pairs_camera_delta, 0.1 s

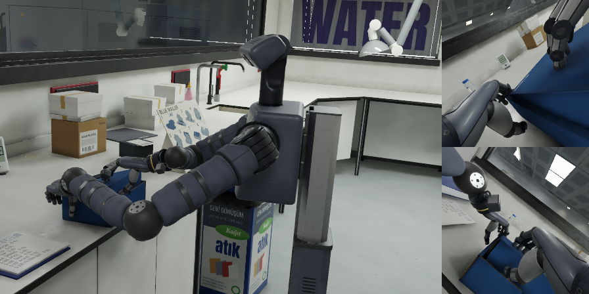R -341 124 1577, -60 77 22, -80 -59 -8, 46, tips 16 16 124, 21 77 126, 4 77 126, -12 75 122, -27 77 109. L -483 187 1560, -16 80 58, 57 55 -61, 53, tips 15 -13 125, 21 -81 126, 4 -80 125, -12 -80 122, -27 -83 109. Base. Camera 622, 6 -97 -23

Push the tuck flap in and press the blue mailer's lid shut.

R: position x=+0 y=+2 z=+0 rotation rx=+0.1 ry=+0.1 rz=-0.3 grip=-15 thumb thumb_x=-2 thumb_y=+6 thumb_z=+0 index index_x=+0 index_y=-2 index_z=+0 middle middle_x=+0 middle_y=-1 middle_z=-1 ring ring_x=+0 ring_y=+3 ring_z=+0 little little_x=-1 little_y=+3 little_z=+0 | L: position x=+1 y=+1 z=+1 rotation rx=-0.1 ry=+0.3 rz=+0.2 grip=-2 thumb thumb_x=+0 thumb_y=+0 thumb_z=+0 index index_x=+1 index_y=+4 index_z=+0 middle middle_x=+0 middle_y=+0 middle_z=+0 ring ring_x=+0 ring_y=+0 ring_z=+0 little little_x=+0 little_y=+0 little_z=+0 | base forward=+0 left=+0 turn_left=+0.0
